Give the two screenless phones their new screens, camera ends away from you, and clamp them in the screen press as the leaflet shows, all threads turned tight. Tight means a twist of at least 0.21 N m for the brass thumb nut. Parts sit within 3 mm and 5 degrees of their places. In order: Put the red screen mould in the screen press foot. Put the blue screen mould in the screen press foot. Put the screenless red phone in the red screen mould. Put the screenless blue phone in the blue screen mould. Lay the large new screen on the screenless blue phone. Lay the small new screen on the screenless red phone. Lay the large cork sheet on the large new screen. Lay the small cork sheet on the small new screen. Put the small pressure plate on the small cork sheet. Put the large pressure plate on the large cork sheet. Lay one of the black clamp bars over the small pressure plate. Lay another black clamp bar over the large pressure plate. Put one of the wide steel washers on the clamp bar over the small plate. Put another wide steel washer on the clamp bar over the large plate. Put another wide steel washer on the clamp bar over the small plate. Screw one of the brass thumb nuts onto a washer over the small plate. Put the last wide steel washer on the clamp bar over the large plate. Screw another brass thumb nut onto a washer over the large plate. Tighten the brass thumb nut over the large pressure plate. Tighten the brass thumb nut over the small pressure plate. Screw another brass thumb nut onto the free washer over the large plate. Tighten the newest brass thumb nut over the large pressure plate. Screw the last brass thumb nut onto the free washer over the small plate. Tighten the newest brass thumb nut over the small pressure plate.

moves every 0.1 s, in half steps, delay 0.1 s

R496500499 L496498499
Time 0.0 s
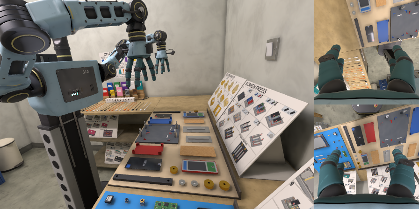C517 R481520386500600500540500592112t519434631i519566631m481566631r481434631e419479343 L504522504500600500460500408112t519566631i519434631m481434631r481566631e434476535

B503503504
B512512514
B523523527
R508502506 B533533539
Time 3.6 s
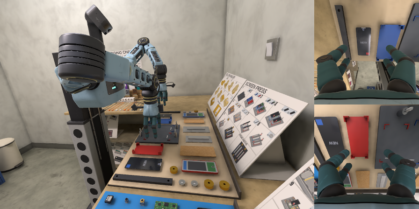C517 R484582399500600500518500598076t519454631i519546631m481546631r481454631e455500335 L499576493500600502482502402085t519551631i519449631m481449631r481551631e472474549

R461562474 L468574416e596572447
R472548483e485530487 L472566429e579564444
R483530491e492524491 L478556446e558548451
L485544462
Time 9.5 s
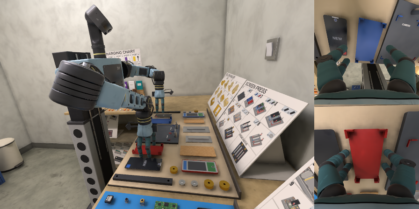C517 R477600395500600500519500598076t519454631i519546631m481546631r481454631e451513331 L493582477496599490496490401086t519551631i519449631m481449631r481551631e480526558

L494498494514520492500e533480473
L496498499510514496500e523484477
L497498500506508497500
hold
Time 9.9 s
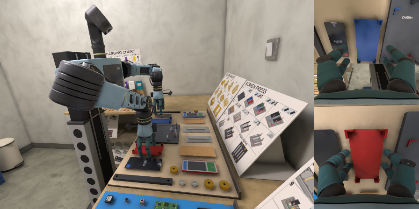C517 R477600395500600500519500598076t519454631i519546631m481546631r481454631e451513331 L493583476500600499482499402086t519551631i519449631m481449631r481551631e487522552

hold
R500500500t500502500i500498500m500498500r500502500 L497510500
Rt500505500i500495500m500495500r500505500 L497520500
L499532499
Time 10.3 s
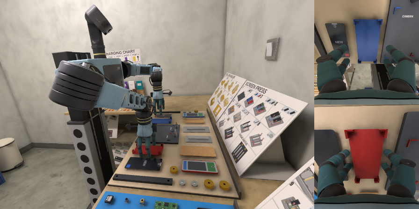C517 R477600395500600500519500598075t519454631i519546631m481546631r481454631e451513331 L493583476500600500481500402086t519551631i519449631m481449631r481551631e487522552

Rt500505500i500495500m500495500r500505500 L500538500
Ri500494500m500494500r500506500 L500542500
Rt500507500i500489500m500489500r500511500 L499542501
R499490501t500509499i500485499m500485499r500515499 L499542501
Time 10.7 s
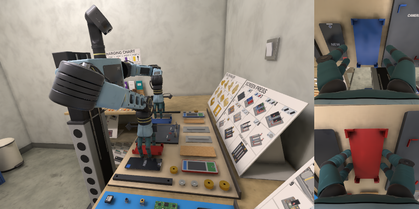C517 R477600395500600500519500598066t519459631i519541631m481541631r481459631e451513331 L493589476500600500481500402086t519551631i519449631m481449631r481551631e487524551

R499482501t500509499i500487499m500486499r500514499 L497542500
R503472508t500507499i500489499m500489499r500511499 L497538500
R506470520t500505500i500491499m500491499r500509499 L497530500
R511474537t500503500i500494500m500494500r500506500 L497520500
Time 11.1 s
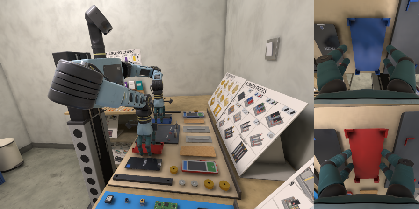C517 R478597396500600500519500598064t519460631i519540631m481540631r481460631e451512331 L493597476500600500481500402086t519551631i519449631m481449631r481551631e487528550

R517478551i500495500m500495500r500505500 L499512501
R522486565t500503500 L500506503
R528490574t500505500i500491499m500491499r500509499
R529496581501498499500t500507500i500489499m500489499r500511499e569500564 L500500503
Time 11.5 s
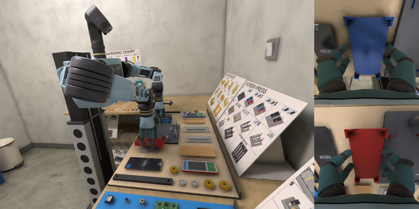C517 R481594404500600500519500598065t519460631i519540631m481540631r481460631e461511338 L493599476500600500481500402086t519551631i519449631m481449631r481551631e487529550

R529500581t500508500i500488499m500488499r500512499e565502568 L499500504
R525502574t500507500i500490499m500489499r500511499
R521502564t500505500i500491500m500491500r500509500 L497500500
R515502547t500504500i500493500m500493500r500507500 L497502497
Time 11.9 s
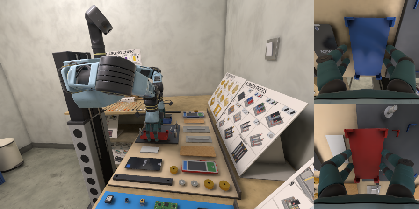C517 R486594416500600500519500598064t519460631i519540631m481540631r481460631e469512347 L493600476500600500481500402086t519551631i519449631m481449631r481551631e487528551

R510504530i500494500m500494500r500506500
R504502516i500492500m500492500r500508500 L497504497
Rt500506499i500489499m500489499r500510499
Rt500507500i500488499m500488499r500512499
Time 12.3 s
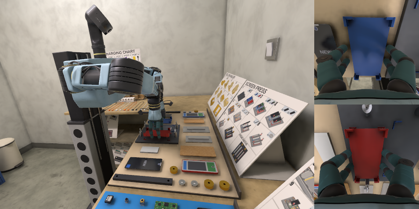C517 R488595423500600500519500598064t519460631i519540631m481540631r481460631e474513353 L493600476500600500481500402086t519551631i519449631m481449631r481551631e487529550

hold
Rt500506500i500490499m500490499r500510499 L499500499
Rt500505499i500492499m500492499r500508499
Rt500505500
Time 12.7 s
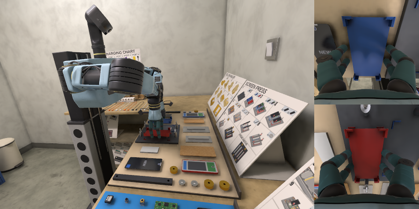C517 R488595423500600500519500598064t519460631i519540631m481540631r481460631e474513353 L493600476500600500481500402086t519551631i519449631m481449631r481551631e487529550

Rt500504500i500493500m500493500r500507500
Ri500494500m500494500r500506500
Rt500503500
Rt500505500i500493500m500492500r500507500
Rt500506500i500491500m500491500r500509500
Ri500490499m500490499r500510499
hold
Ri500491499m500491499r500509499
Rt500505500i500492500m500492500r500508500
R499500499t500504500i500493500m500493500r500507500 L497500497t500496500i500505500m500505500r500495500
R497504497i500494500m500494500r500506500 L499500496
R497508497i500493500m500492500r500507500 L499500496i500505500m500505500r500495500
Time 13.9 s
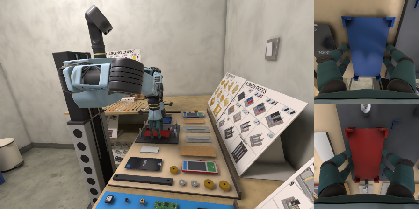C517 R488595423500600500519500598064t519460631i519540631m481540631r481460631e474513353 L493600476500600500481500402084t519550631i519450631m481450631r481550631e487529550

R497512497t500506499i500490499m500490499r500509499 L499500496t500496500i500503500m500503500r500496500
R499512499i500489499m500489499r500510499 Lt500498500i500505500m500505500r500495500
R499512499r500511499 Lt500494500i500510500m500510500r500490500
R497508500t500505500i500492499m500492499r500509499 L500494500t500492500i500515500m500515500r500485500
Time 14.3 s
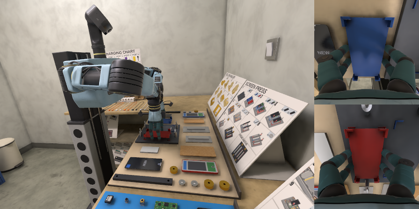C517 R488597423500600500519500598064t519460631i519540631m481540631r481460631e474514353 L493601475500600500481500402076t519547631i519455631m481454631r481546631e487529550

R497506500t500504501i500494500m500494500r500506500 L499486501t500492500
Rt500502501i500496500m500496500r500504500 L497474500i500513500
Rt500502500i500497500m500497500r500503500 L497466500t500494500i500511500m500511500r500487500
Rt500505500i500493500m500493500r500507500 L499464499t500495500i500509500m500510500r500489500
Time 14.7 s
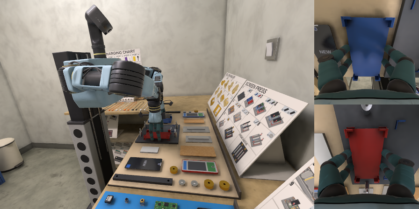C517 R488598423500600500519500598065t519460631i519540631m481540631r481460631e474515353 L493599475500600500481500402073t519546631i519456631m481456631r481545631e487528550

Rt500508499i500488499m500487499r500513499 L499466499i500508500m500509500r500490500
Rt500509499i500487499 L499474499t500496500m500508500r500491500
Rm500487499r500513499 Li500507500
Rt500506500i500490499m500490499r500510499
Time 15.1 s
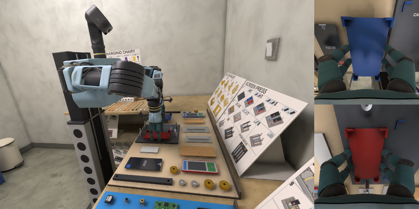C517 R488598423500600500519500598064t519461631i519540631m481540631r481460631e474515353 L493593475500600500481500402074t519546631i519456631m481456631r481545631e487526550

Rt500504500i500493500m500493500r500507500
Rt500502500i500495500m500495500r500505500
Rt500502500i500496500m500496500r500503500 L497498500m500507500
Rt500501500i500498500m500498500r500502500
R499498499t500501500i500499500m500499500r500501500
Rt500498500i500502500m500502500r500498500
Rt500496500i500504500m500504500r500496500
R501490496t500494500i500505500m500505500r500494500 L499496493
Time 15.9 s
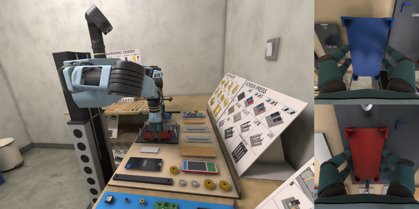C517 R488598423500600500519500598067t519459631i519542631m481542631r481459631e474515353 L493592475500600500481500402074t519546631i519456631m481455631r481545631e487526551

R507478487t500496500r500496500 L499492482
R516468470 L500488463e530498462
R527464453i500501500m500501500 L499486442
R537466438 L499488422
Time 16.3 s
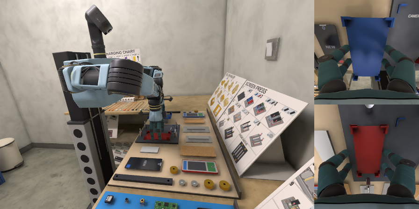C517 R489595421500600500519500598076t519454631i519546631m481546631r481455631e472513351 L493591473500600500481500402074t519546631i519456631m481455631r481545631e490526548

R546472424e465478459 L499490405500498500500
R550478417 L498500401
R553486411 L499510408
R553490411 L498520426
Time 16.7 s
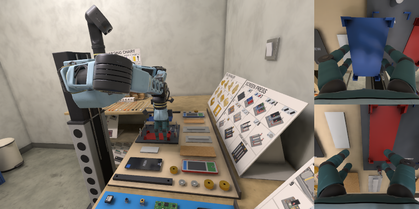C517 R497590409500600501518499598076t519454631i519546631m481546631r481454631e466510343 L493590458500600501482500402074t519546631i519456631m481455631r481545631e498528534

R553496411 L499524448
R554500413 L499522467
R554502413
R554504413
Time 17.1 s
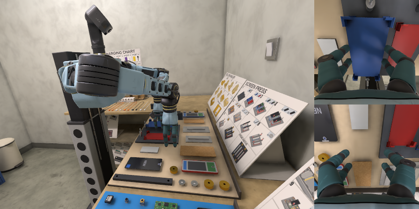C517 R507589394500600501518499598076t519454631i519546631m481546631r481454631e460510337 L493594447500600501482501402074t519546631i519456631m481455631r481545631e501531523

R553506414e489500491
R553508414
R554508415
R551508418
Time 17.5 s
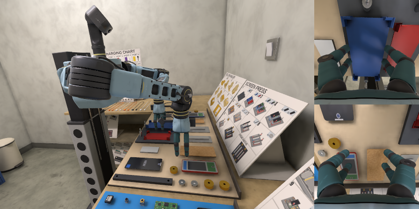C517 R516590378500600501518499598076t519454631i519546631m481546631r481454631e457510335 L493595447500600500482500402074t519546631i519456631m481455631r481545631e501532522

R544508428
R534508444
R526506461
R516504476
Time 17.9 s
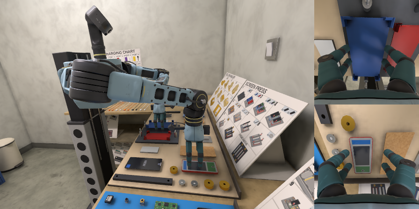C517 R524592365500600501519499598076t519454631i519546631m481546631r481454631e458512335 L493595447500600500482500402074t519546631i519456631m481455631r481545631e501532522

hold
hold
hold
hold
hold
